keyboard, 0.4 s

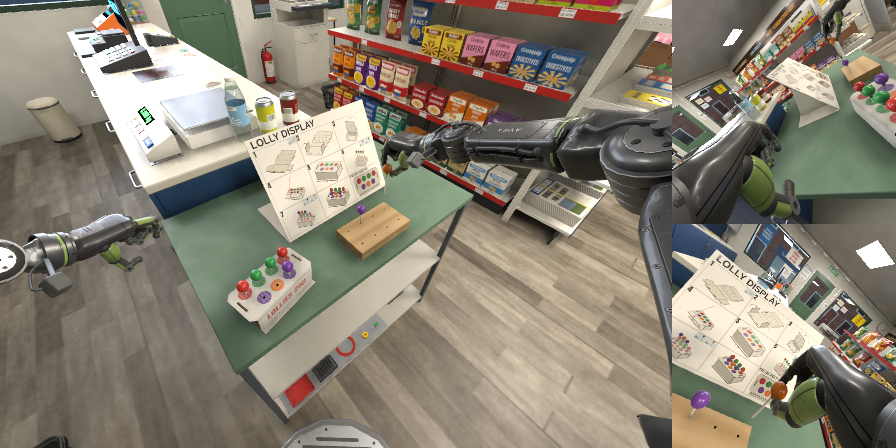R 143 408 608, -21 93 30, -53 -36 76, 11, tips 15 27 124, 16 62 125, 6 44 67, -10 41 60, -21 40 54. L -405 456 364, 18 93 33, -44 37 -82, 28, tips 16 -17 107, 16 -77 108, 6 -44 74, -10 -41 66, -22 -39 59. Base. Camera 1382, 0 72 69, 100 0 0

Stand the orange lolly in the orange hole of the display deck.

R> a65 r16 s68 q5 x11 thumb 1 2 -1 index 0 -2 -1 middle 0 1 -3 ring 0 1 -2 little 0 1 -2
